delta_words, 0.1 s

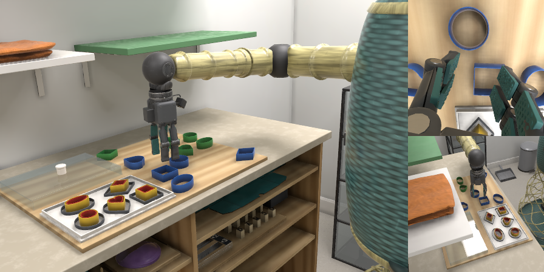R -126 391 1077, 0 100 0, 48 0 -88, 55. Camera 469, -1 31 95, 100 4 0

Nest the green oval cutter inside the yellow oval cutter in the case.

R right 24 away 47 ccw 4
